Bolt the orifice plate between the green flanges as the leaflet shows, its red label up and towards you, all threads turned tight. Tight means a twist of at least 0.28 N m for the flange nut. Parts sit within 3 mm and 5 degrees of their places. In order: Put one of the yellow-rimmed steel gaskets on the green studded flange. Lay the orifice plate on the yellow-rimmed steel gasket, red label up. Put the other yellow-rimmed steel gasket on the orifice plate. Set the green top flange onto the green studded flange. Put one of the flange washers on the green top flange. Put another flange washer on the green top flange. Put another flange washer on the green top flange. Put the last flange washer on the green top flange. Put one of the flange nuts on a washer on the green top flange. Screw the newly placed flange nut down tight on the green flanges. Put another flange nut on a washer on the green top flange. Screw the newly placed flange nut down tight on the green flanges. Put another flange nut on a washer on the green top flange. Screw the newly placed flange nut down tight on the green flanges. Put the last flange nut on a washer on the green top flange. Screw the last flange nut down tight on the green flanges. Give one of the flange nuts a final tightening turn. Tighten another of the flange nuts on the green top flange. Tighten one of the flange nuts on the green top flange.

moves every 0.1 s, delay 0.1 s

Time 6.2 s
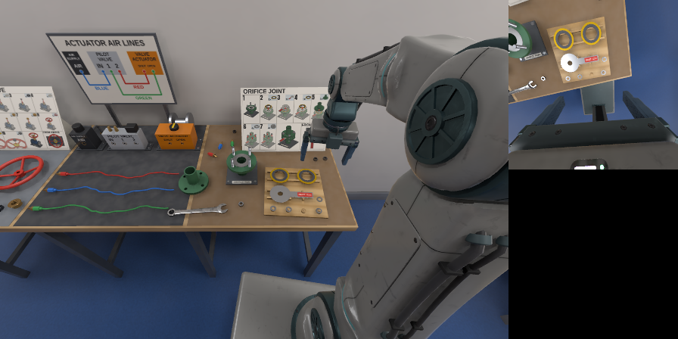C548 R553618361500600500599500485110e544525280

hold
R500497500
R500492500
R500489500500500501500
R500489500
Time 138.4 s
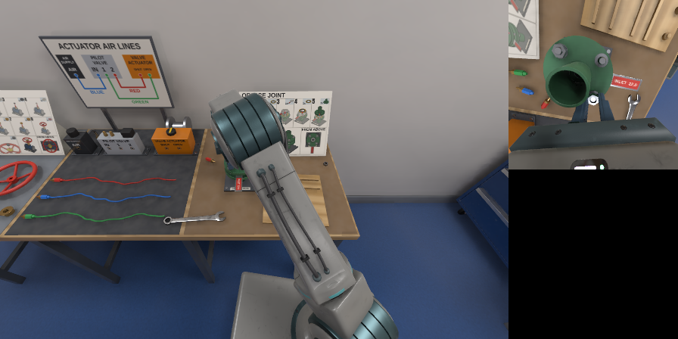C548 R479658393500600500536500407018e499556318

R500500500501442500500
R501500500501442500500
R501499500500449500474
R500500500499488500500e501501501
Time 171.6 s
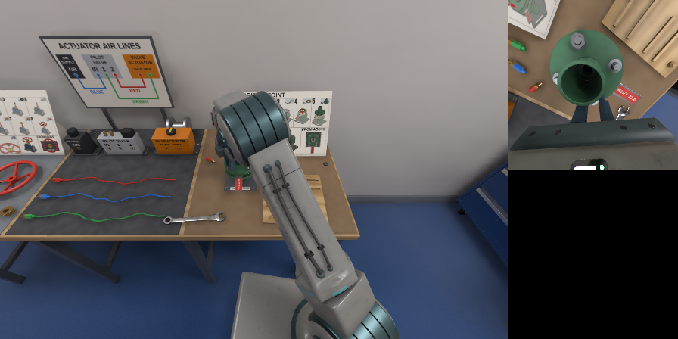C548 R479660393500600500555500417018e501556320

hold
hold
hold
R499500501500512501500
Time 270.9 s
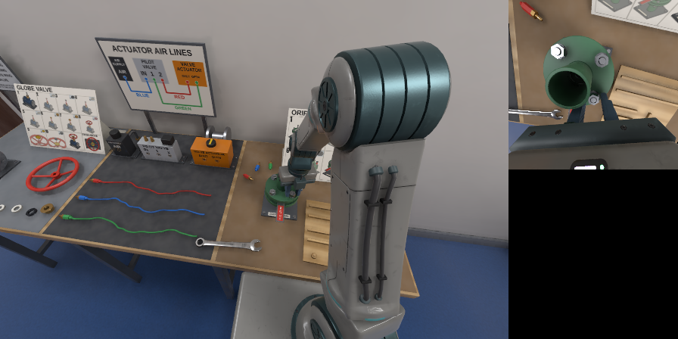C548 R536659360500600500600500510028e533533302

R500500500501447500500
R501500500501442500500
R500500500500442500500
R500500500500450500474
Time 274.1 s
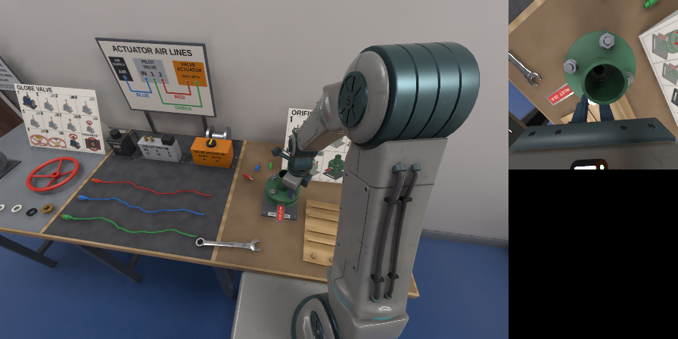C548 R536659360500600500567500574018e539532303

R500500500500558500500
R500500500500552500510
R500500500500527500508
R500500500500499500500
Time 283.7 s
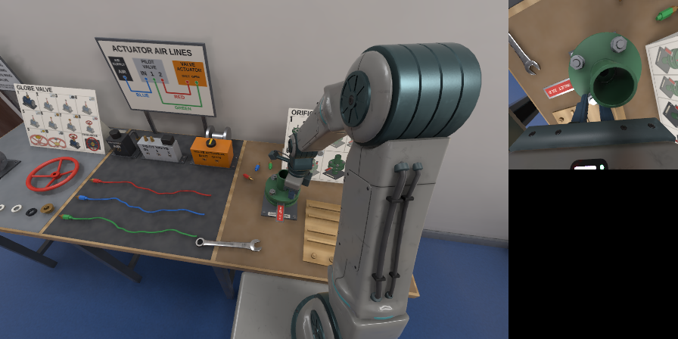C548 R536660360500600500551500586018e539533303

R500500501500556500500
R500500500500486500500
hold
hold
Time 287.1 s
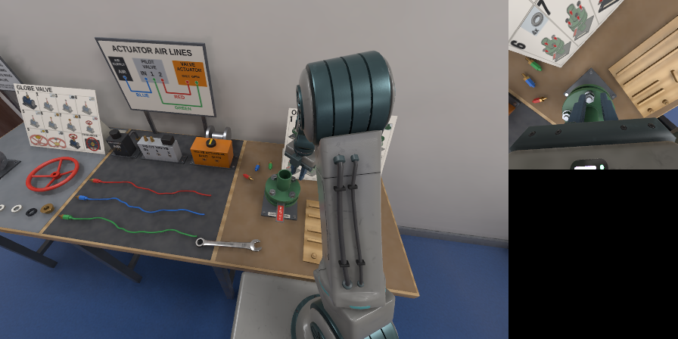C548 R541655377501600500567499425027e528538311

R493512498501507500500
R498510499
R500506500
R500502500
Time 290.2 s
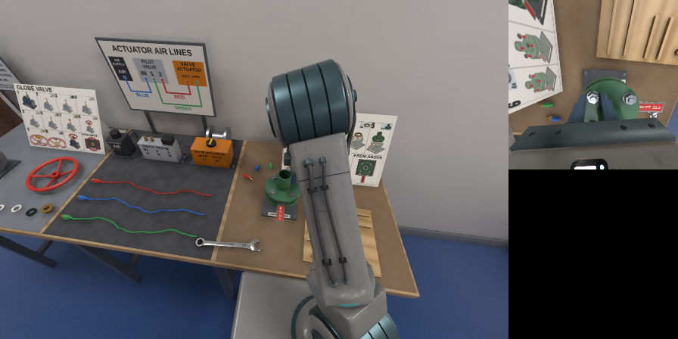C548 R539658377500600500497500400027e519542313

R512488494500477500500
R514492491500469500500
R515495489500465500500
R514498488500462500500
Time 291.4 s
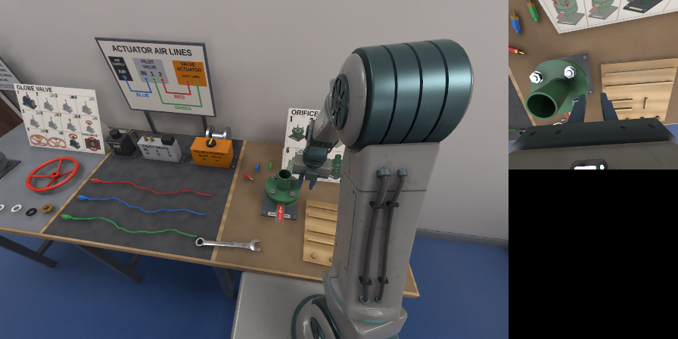C548 R546653363501600500599500486027e536532301

R484502492500462500500
R483504494500462500500
R484506495500464500500
R487510498500473500500
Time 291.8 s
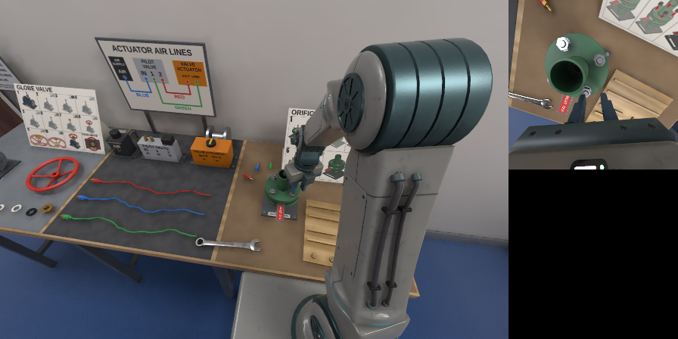C548 R539654360500600500592500539027e537531299

R491512500500483500500
R495512501500492500500
R499510501
R500506500
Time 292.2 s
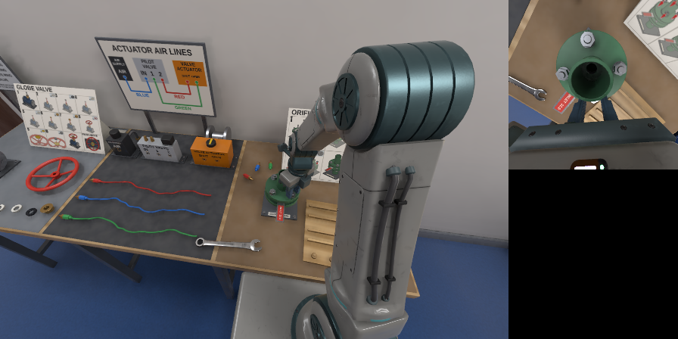C548 R536659359500600500581500559027e537532301

hold
hold
hold
R501500500500500500473
hold
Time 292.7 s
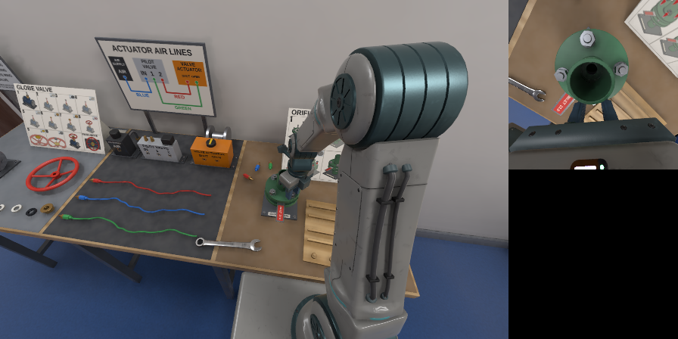C548 R536660359500600500581500559027e536533303

hold
hold
R500500500500502500500
R500500500500513500500
R500500500500526500500
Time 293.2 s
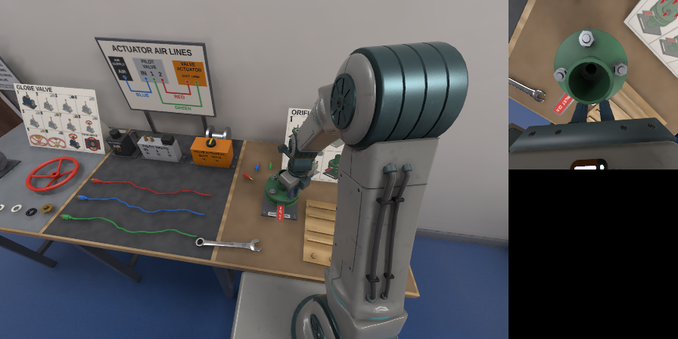C548 R536660360500600500582500558019e536533303

R499500500500533500500
R500500500499533500500e489501500
R500500500499522501500
hold
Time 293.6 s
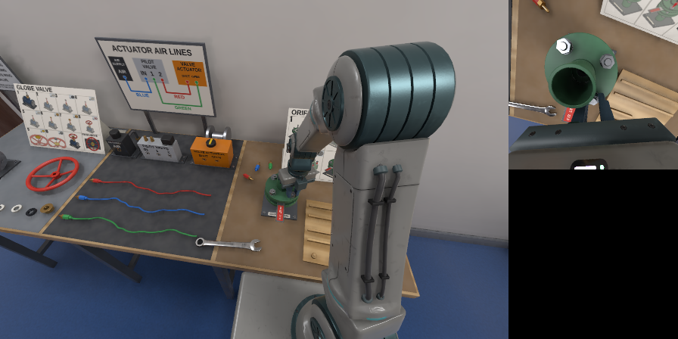C548 R536660360501600500598499521019e533533303

hold
R500500500500501500510
R500500500500501500508
hold
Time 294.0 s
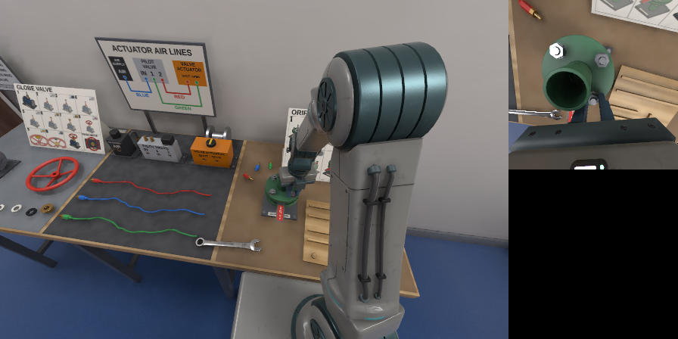C548 R536660360500600500599500513021e532533303

hold
hold
hold
R499490499
R497482497500502500500
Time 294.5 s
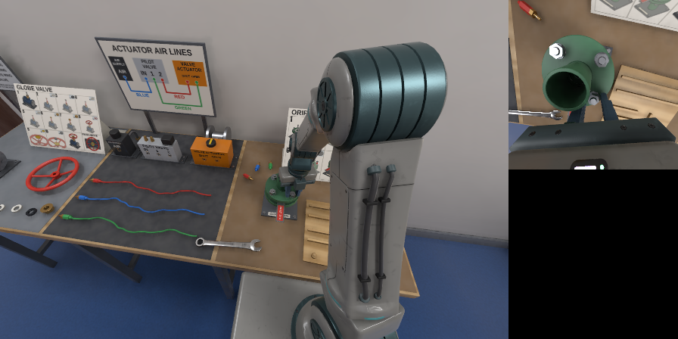C548 R536660360500600500599500513027e532533303

R491482493501514500500
R485488489500528500500
R481494488500536500500
R479497489499539500500
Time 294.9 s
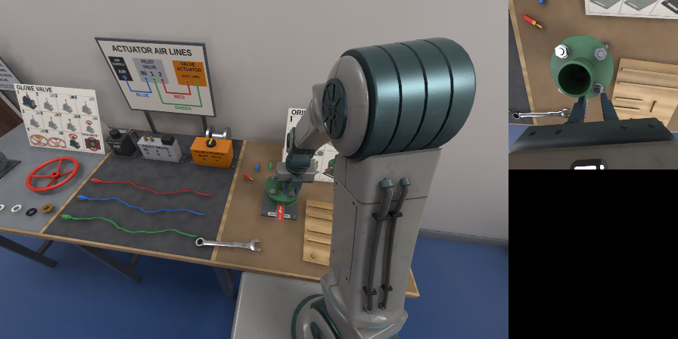C548 R533653357500600500600500493027e532530296

R479499497499540500500
R479500507499540500500
R481503515500540500500
R484506517500539500500e477510512
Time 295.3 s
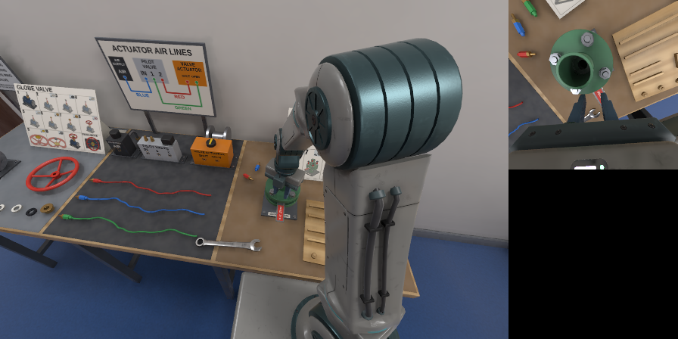C548 R524652356500600500580500440027e526530294

R489510514500532500500
R493514510500523500500
R498515505500512500500
R500512502
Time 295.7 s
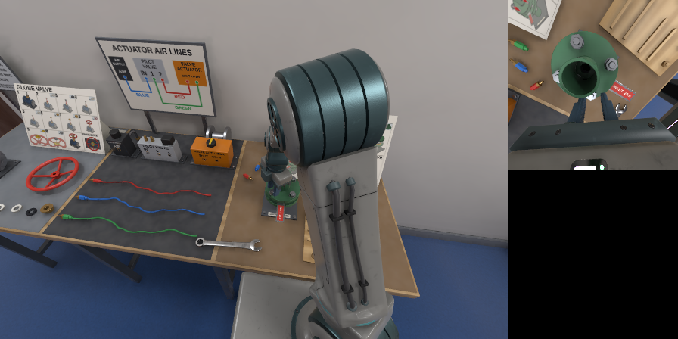C548 R519656362501600500545499410027e518535300

R500506500
hold
hold
R500500500500500500473
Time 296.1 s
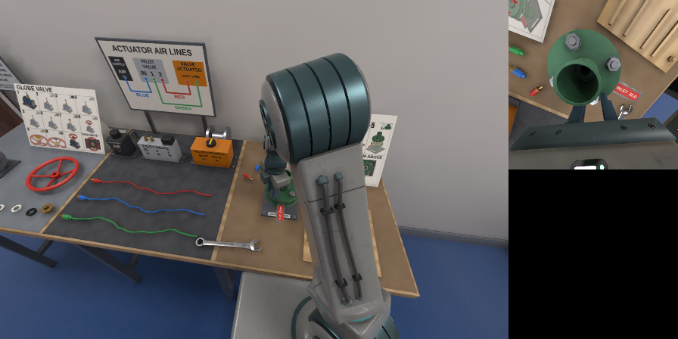C548 R519660362500600500542500409027e517536302

hold
hold
hold
R500500499500502500500
R500500499500513500500
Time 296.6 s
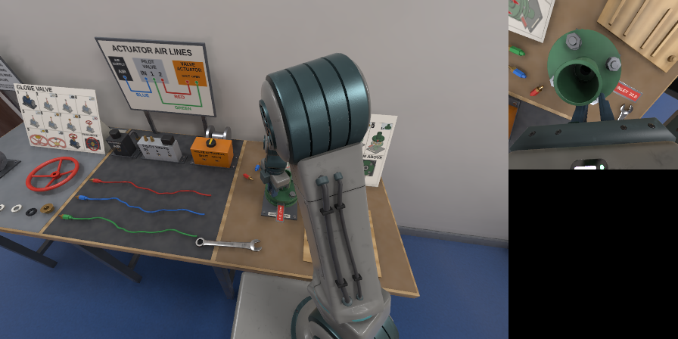C548 R519660362500600500541500409019e517536302

R500500499500524500500
R501500500500530500500
R501500500500530500500
R501500499500520500500
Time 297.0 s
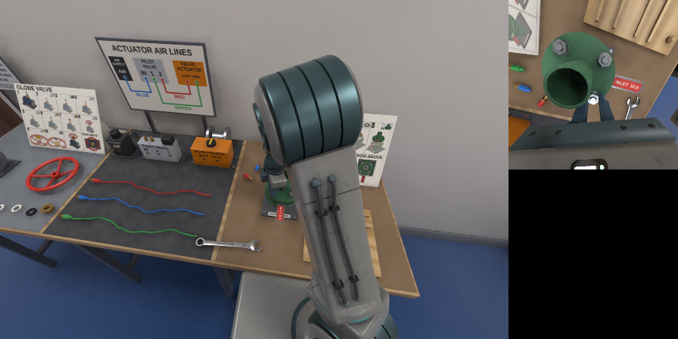C548 R518660362500600500515500401019e515537301

hold
hold
R500500500500500500500
hold
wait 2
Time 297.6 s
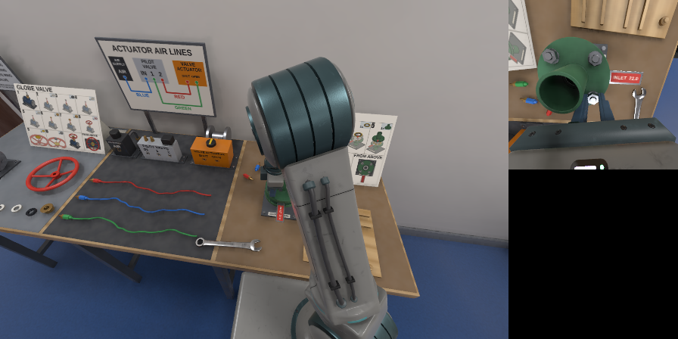C548 R518660362500600501499501400019e513537301

R500500500500500500510
R500500500500500500507
R500500500500499500500
R501500499500484500500
R501500499500463500500
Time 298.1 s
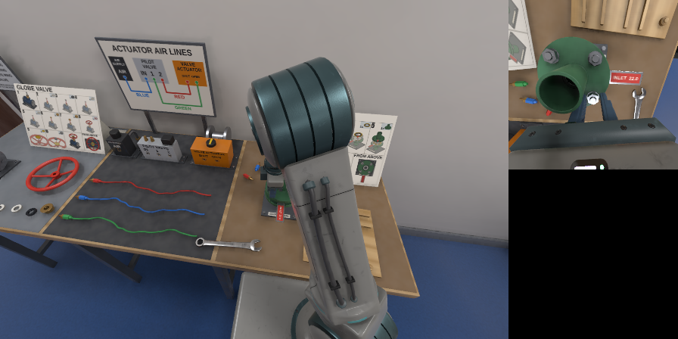C548 R518660362500600500500500400026e513537301

R501499500500449500500
R501500500500445500500
R501500500500445500500
R500500500500447500500
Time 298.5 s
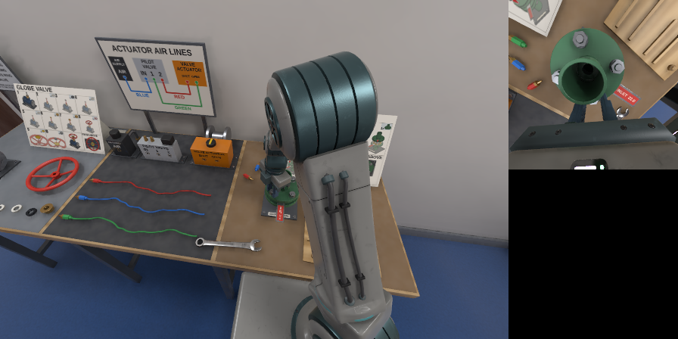C548 R519660362500600500559500420026e519536302

R500499500500463500500
R500500500500484500500
R500500500
R500500500500500500474
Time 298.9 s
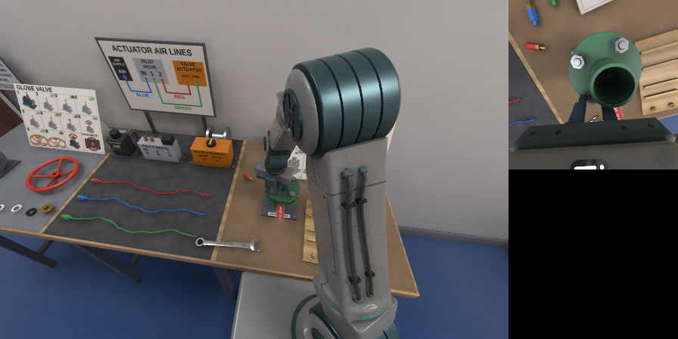C548 R519660362500600500592500461026e523535303

hold
hold
hold
R500500500500501500500
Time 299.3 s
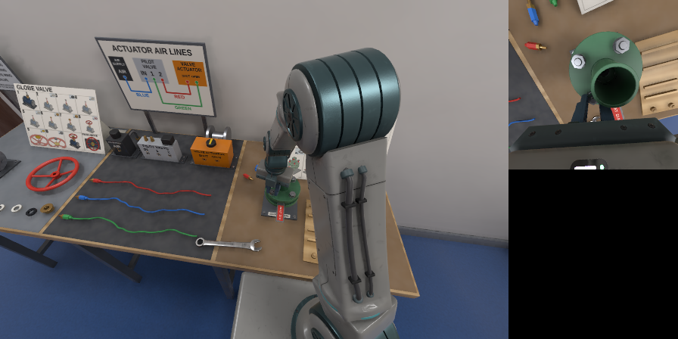C548 R519660362500600500592500461019e523535303

R500500500500511500500
R500500500500523500500
R500500500500521500500
hold
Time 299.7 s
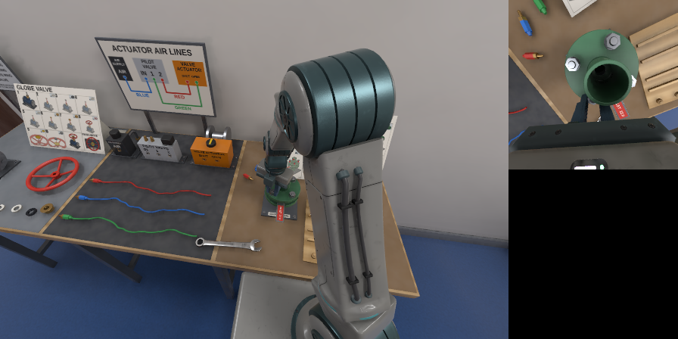C548 R519660362500600500583500444020e522535303

hold
R500500500500501500510
R500500500500501500508
hold
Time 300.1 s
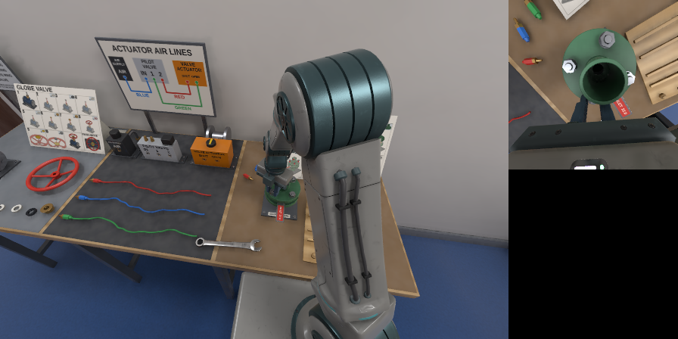C548 R519660362500600500580500440030e521535303

hold
hold
hold
hold
hold
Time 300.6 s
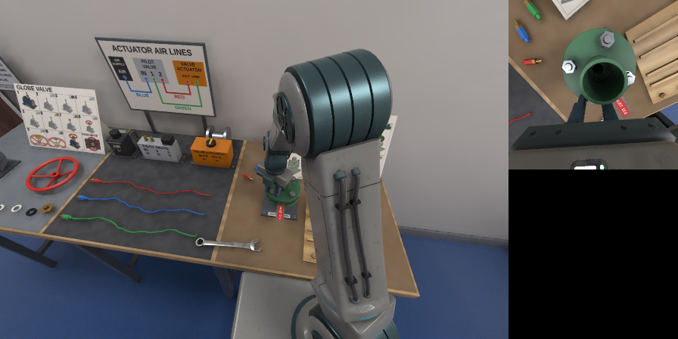C548 R519660362500600500580500440027e521535303

R501491499
R502483497500498500500
R506482491500489500500
R511487485500479500500
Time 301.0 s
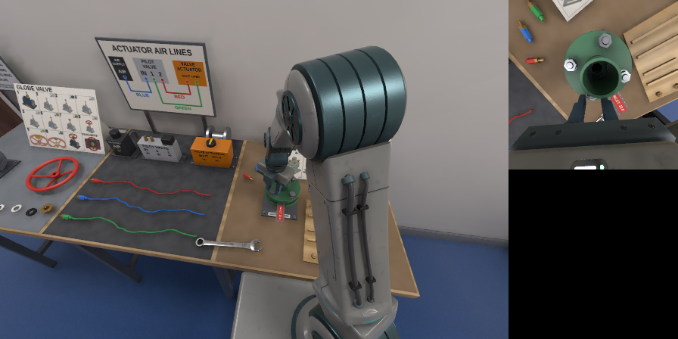C548 R519655361500600500581500442027e523534300

R516492483500471500500
R519496484500467500500
R521499491500466500500
R522501500500467500500
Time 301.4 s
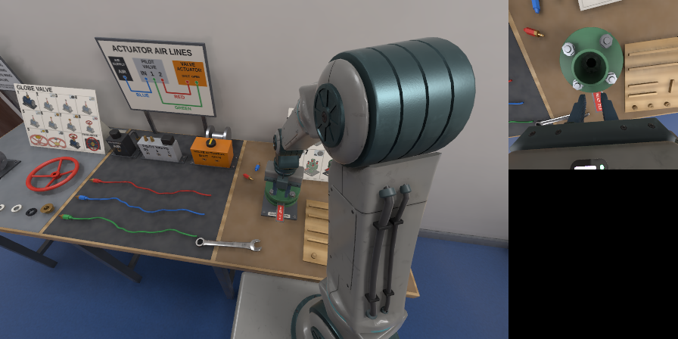C548 R526652355500600500598500481027e529530294

R523503509500466500500
R521506514500467500500
R515511512500474500500
R508515507500483500500
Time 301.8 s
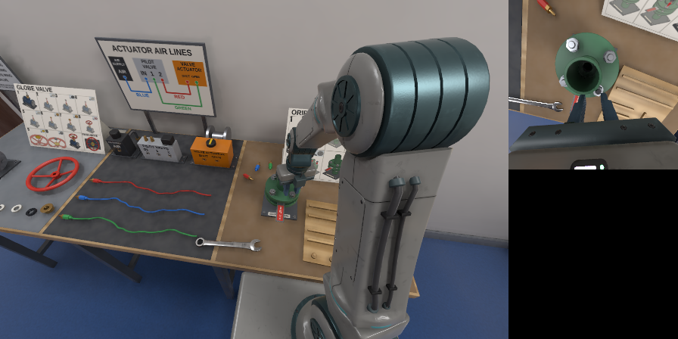C548 R535654359500600500596500527027e535530297

R503514503
R501510501500498499500
R500505500
R500502499500500500500
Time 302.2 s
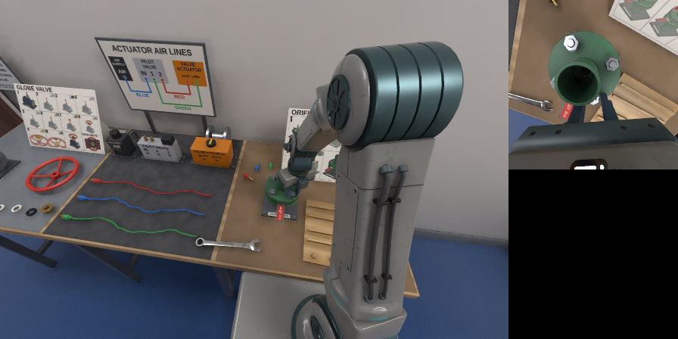C548 R536659360500600500593500538027e535533302

hold
hold
hold
R500500500500500500473
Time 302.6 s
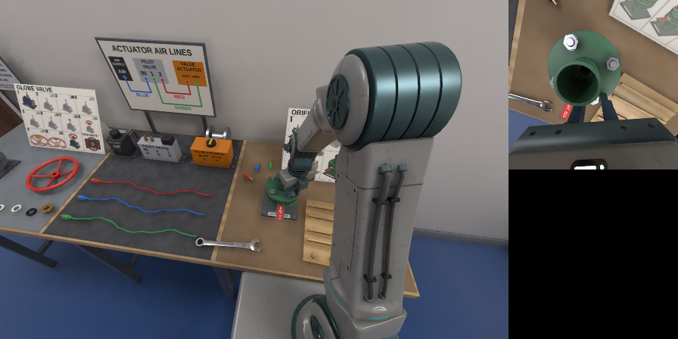C548 R536660359500600500593500538027e535533303

hold
hold
hold
R500500500500502500500
R500500500500511500500
